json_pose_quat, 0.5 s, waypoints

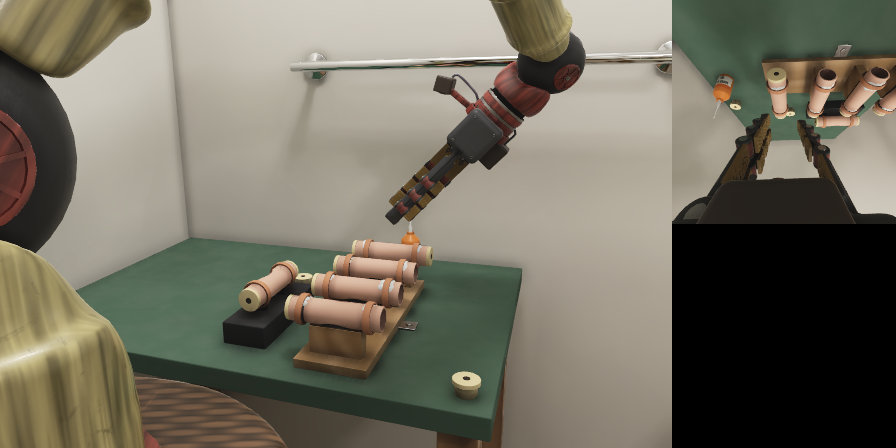R 595 -309 139, 27 63 -73, -92 39 -1, 44. Camera -233 -183 336, 97 -3 -26, -4 -100 -2
{"arm": {"position": [0.595, -0.309, 0.139], "rotation": [0.309, -0.516, 0.773, 0.201], "gripper": 0.044}}

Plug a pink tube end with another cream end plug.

{"arm": {"position": [0.622, -0.217, 0.132], "rotation": [0.123, -0.548, 0.823, 0.080]}}
